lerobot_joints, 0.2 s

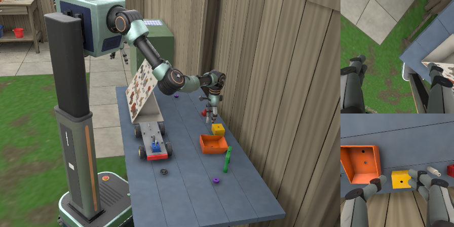R joints -2 47 83 48 -83 -53, 405 -528 916, 0 0 -100, 68 74 0, 46, tips 0 -32 145, 12 31 147, -12 31 147. L joints 20 16 89 16 -108 90, 518 332 988, -1 0 -100, 0 -100 0, 126, tips 0 75 145, 12 -74 147, -12 -74 147. Torso joints 883. Base. Camera -871 -1242 1778, 68 53 -51, 64 -77 4
{"right_j1.pos": -2.1, "right_j2.pos": 47.3, "right_j3.pos": 82.5, "right_j4.pos": 47.7, "right_j5.pos": -82.7, "right_j6.pos": -52.9, "right_grip.pos": 36, "right_thumb_x.pos": 0.0, "right_thumb_y.pos": -32.1, "right_thumb_z.pos": 145.3, "right_index_x.pos": 11.5, "right_index_y.pos": 30.8, "right_index_z.pos": 146.6, "right_middle_x.pos": -11.5, "right_middle_y.pos": 30.8, "right_middle_z.pos": 146.6, "left_j1.pos": 19.9, "left_j2.pos": 15.8, "left_j3.pos": 88.6, "left_j4.pos": 15.7, "left_j5.pos": -108.5, "left_j6.pos": 89.5, "left_grip.pos": 100, "left_thumb_x.pos": 0.0, "left_thumb_y.pos": 75.1, "left_thumb_z.pos": 145.4, "left_index_x.pos": 11.5, "left_index_y.pos": -74.1, "left_index_z.pos": 146.5, "left_middle_x.pos": -11.5, "left_middle_y.pos": -74.1, "left_middle_z.pos": 146.5, "t1.pos": 882.7, "forward.pos": 0.0, "left.pos": 0.0, "turn_left.pos": 0.0}

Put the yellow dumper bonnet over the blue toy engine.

{"right_j1.pos": -3.3, "right_j2.pos": 48.1, "right_j3.pos": 83.8, "right_j4.pos": 48.4, "right_j5.pos": -82.3, "right_j6.pos": -52.0, "right_grip.pos": 36, "right_thumb_x.pos": 0.0, "right_thumb_y.pos": -31.5, "right_thumb_z.pos": 145.4, "right_index_x.pos": 11.5, "right_index_y.pos": 30.4, "right_index_z.pos": 146.5, "right_middle_x.pos": -11.5, "right_middle_y.pos": 30.4, "right_middle_z.pos": 146.5, "left_j1.pos": 19.3, "left_j2.pos": 16.3, "left_j3.pos": 89.5, "left_j4.pos": 16.4, "left_j5.pos": -108.6, "left_j6.pos": 89.8, "left_grip.pos": 100, "left_thumb_x.pos": 0.0, "left_thumb_y.pos": 75.2, "left_thumb_z.pos": 145.4, "left_index_x.pos": 11.5, "left_index_y.pos": -74.1, "left_index_z.pos": 146.5, "left_middle_x.pos": -11.5, "left_middle_y.pos": -74.1, "left_middle_z.pos": 146.5, "t1.pos": 882.7, "forward.pos": 14.7, "left.pos": -10.2, "turn_left.pos": 1.6}
